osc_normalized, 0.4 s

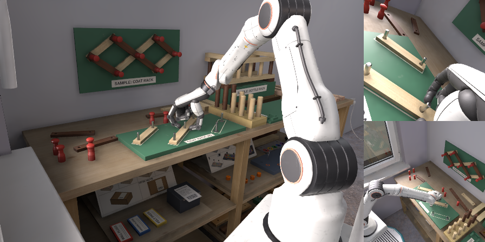R 630 -279 19, 2 0 -100, 94 35 2, 19, tips 24 38 155, 26 94 156, 9 63 90, -14 60 81, -31 59 73. Base. Camera -38 579 444, 59 -74 -34, -77 -63 3

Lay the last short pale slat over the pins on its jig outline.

[0.113, -0.121, 0.366, -0.053, -0.018, -0.073, 0.68, -0.004, 0.011, -0.005, -0.008, 0.000, 0.001, -0.006, -0.002, 0.056, 0.001, -0.011, 0.037, 0.004, -0.017, 0.038, 0.000, 0.000, 0.000]
